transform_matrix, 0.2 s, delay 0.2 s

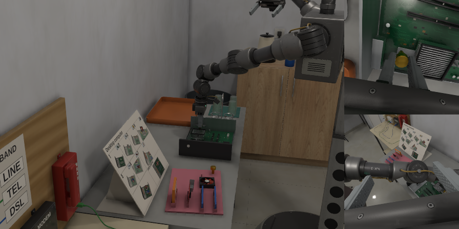R 332 25 668, 26 83 -50, 95 -30 -1, 110. L 606 64 69, -1 0 -100, -23 97 0, 23. Base. Camera -127 1975 893, 40 -85 -35, -90 -43 1
right matrix: 0.158 0.953 0.257 0.332 0.474 -0.302 0.827 0.025 0.866 -0.008 -0.499 0.668; gripper: 0.110
left matrix: -0.973 -0.229 -0.005 0.606 -0.229 0.973 -0.002 0.064 0.005 0.000 -1.000 0.069; gripper: 0.023
base: 0.000 0.000 0.000

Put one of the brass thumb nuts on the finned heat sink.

right matrix: 0.157 0.953 0.257 0.331 0.474 -0.302 0.828 0.025 0.867 -0.008 -0.499 0.668
left matrix: -0.974 -0.228 -0.004 0.606 -0.228 0.974 -0.001 0.064 0.004 0.000 -1.000 0.062; gripper: 0.000
